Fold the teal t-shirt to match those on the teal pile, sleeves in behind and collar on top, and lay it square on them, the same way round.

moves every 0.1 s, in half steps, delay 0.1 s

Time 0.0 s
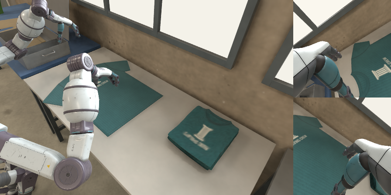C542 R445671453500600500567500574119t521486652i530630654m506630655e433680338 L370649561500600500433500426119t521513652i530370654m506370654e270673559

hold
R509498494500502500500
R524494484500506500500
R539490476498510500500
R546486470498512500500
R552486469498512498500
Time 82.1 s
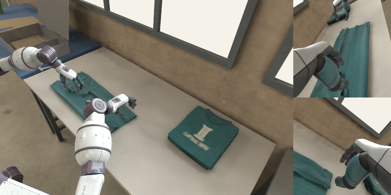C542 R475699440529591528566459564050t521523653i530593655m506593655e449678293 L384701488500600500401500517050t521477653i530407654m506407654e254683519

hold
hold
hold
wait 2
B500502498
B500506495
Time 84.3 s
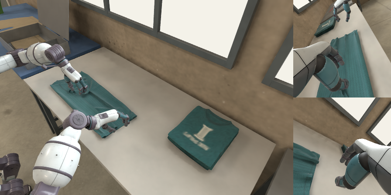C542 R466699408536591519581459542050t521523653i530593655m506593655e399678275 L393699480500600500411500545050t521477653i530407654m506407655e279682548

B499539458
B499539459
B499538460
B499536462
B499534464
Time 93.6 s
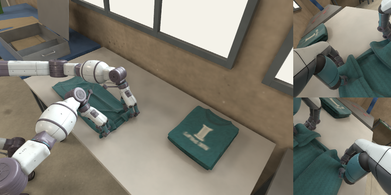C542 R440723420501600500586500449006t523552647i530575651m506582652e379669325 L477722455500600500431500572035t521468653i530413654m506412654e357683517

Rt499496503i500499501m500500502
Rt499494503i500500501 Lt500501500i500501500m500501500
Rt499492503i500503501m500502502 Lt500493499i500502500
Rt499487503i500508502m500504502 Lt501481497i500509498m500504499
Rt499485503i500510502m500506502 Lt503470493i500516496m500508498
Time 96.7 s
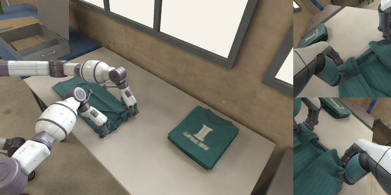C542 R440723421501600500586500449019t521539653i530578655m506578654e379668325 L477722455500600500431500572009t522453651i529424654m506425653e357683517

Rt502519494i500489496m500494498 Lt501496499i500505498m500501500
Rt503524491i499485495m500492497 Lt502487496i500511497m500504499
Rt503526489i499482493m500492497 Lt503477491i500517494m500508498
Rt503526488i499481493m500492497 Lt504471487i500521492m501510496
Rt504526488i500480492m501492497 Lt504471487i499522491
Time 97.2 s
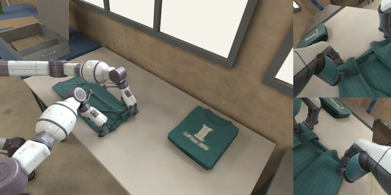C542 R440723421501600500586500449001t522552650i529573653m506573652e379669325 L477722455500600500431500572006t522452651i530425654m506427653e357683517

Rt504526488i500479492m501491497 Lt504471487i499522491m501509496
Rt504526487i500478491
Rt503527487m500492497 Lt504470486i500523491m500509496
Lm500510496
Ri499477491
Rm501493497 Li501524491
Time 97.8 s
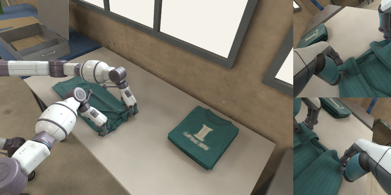C542 R440723420501600500586500449000t523553650i531573654m506568652e379669325 L477722455500600500431500572004t522451651i528425654m506428653e357683517

Rt503527487
Rm501493497 Lt504469486
Rt503527487i496477490 Li499524490m500510496
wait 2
Li499525490m501511495
Rt504527487m500492497 Lt504468485
Ri498476490
hold
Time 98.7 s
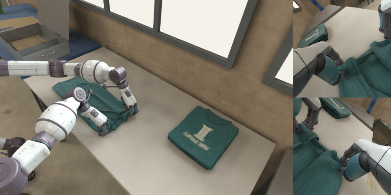C542 R440723421501600500586500449000t522554650i531573654m506568652e379669325 L477722455500600500431500572004t522451651i529425654m505429653e357683517

R498500500 L500498502
R496490503t504528486 L499488504
R495478507i497476489 L495476507
R493468507 L493468509
R491464508 L491464509
R489464510m501493497e505472507 L491462509e499478516
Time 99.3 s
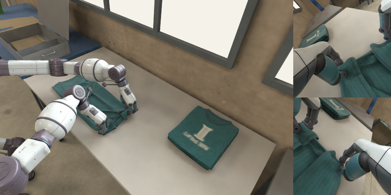C542 R439719422501600500586500449000t523555650i534572654m506566652e380667326 L476718457500600500431500572003t522451651i529425655m506429653e357681519

R488464512e506454509 L489460510
R486460512i494476490e506452511 L488460514
R484456515498498502500e503454508 L485458519
R480456515e504452512 L483458519
R481454519500498500500t504528487i501474489m500493497e502436514 L481452521
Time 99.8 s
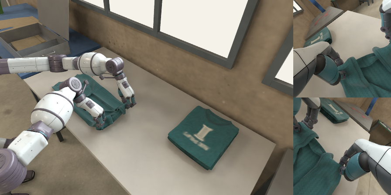C542 R435709425500600500586500449000t522555650i528573655m506566652e381657328 L472707460500600500431500572003t522451651i529425655m506429653e355677524

R477456522500496500500e500430512 L477456524
R476452526t504528486e499428518 L476452526
R472452527500498500500t505528486i503472489m501492497e497430521 L472454529
R470452529500496500500i503472488e497442521 L472454529e491486520
R468456529e496440523 L471458531e483486531
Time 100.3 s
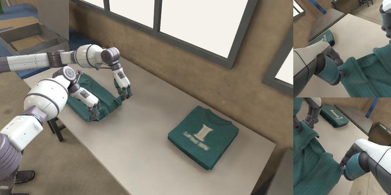C542 R429696431501600500587500451000t521555650i526574655m506566652e381639332 L466695466501600500431501572003t522451651i529425655m506429653e352672532

R469462531500496502500t503529485i500472488m501492496e494440525 L469462531
R469464531t502529485 L469464535
R469464533500496500500i493475489 L469466533498500500500
R469468531500496500500i491478490m500492496 L469468533498498498500
R467472532500496502500e500474526 L465472536
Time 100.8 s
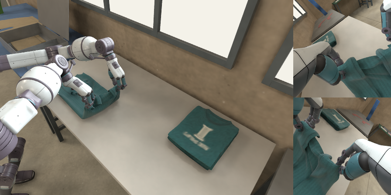C542 R421686439501600500589500454000t524556651i538569654m506565652e380627338 L458684475501600499431501572003t522451651i529425655m506429653e347670542

R465474534500494502500t503529485e493452532 L465472536498500498500
R465474536e491448530 L467474536498500498500
R465478534498496500500 L465480536498498498500
R469478533500496500500 L467478534496498499500
R469482531500496500500 L469482533
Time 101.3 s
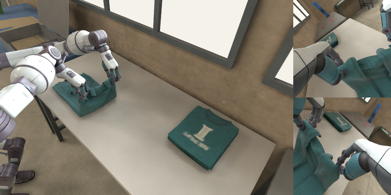C542 R412679448500600500591500458000t523556650i539568654m506565652e379617345 L449677484503600498430504571003t522451651i529425655m506429653e339670552

R469484531500496500500 L471486531498500500500
R470486529500496502500 L471486531498500498500e471496531
R472488529500496502500 L471486531
R474490526 L474488528
R477492524500498500500 L477492524498500500500
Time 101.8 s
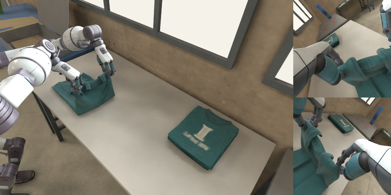C542 R404674457500600500592500461000t523556650i539568654m506565652e379614352 L441673493505600495429507570003t522451651i529425655m506429653e331670560

R479494522500498500500 L479494522498500498500
R484496517 L484496517
L491498508
hold
hold
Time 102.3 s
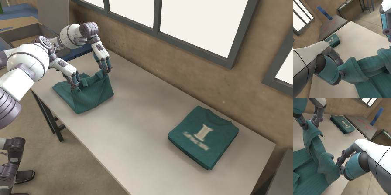C542 R399673462500600500593500462000t523556650i539568654m506565652e379613357 L436672498506600494430508570003t522451651i529425655m506429653e326670564

L502500500
hold
hold
hold
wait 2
Le497488505
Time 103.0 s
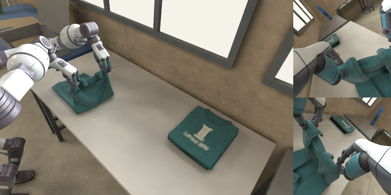C542 R399673461500600500593500462000t523556650i539568654m506565652e379613357 L437672498506600494430508570003t522451651i529425655m506429653e327670564

Le488468514
Le483452519
Le484448517
L500498500e484450515
Le486450512
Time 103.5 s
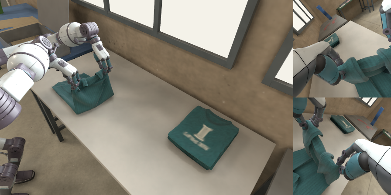C542 R399673461500600500593500462000t523556650i539568654m506565652e379613357 L437672498506600495430508571003t522451651i529425655m506429653e324662567

R500500500 Le482448513
Le483448511
Le483452509
Le488450504
Le490454502
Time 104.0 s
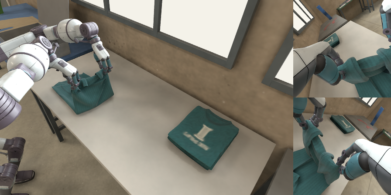C542 R399673461500600500593500462000t523556650i539568654m506565652e379613357 L437672498506600495429508570003t522451651i529425655m506429653e320648570

hold
hold
hold
hold
hold
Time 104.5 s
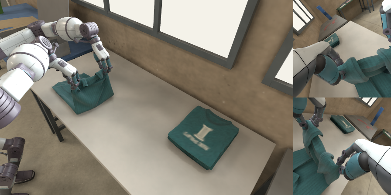C542 R399673461500600500593500462000t523556650i539568654m506565652e379612357 L437672498506600494429508570003t522451651i529425655m506429653e318643570

hold
R491500508500498500500 L491500508
R484502517 L482502517498498498500
R477504524 L477502524e471502521
R476504526500498500500 L476504526e473500519
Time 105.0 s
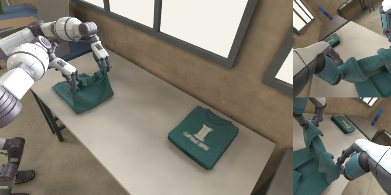C542 R397673463500600500593500463000t523556650i539568654m506565652e379612359 L434672500506600494429509570003t522451651i529425655m506429653e316643572

R474506526 L474504526498500498500e469504521
R474506526500498500500 L474506526
R472512529e499496535 L471512531
R471510533500498500500 L469510533498498498500
R469514533500498500500 L467514534
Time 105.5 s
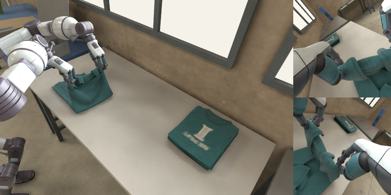C542 R390675471500600500593500464000t523556650i539568654m506565652e380612367 L427674507508599493429511570003t522451651i529425655m506429653e308645578

R467514534 L467516534498500498500
R467516534500498500500 L467516534498500498500
R465518534500496500500 L465518536498500498500
R465520534 L466520538498498498500
R465520536500498500500 L465520536498498498500
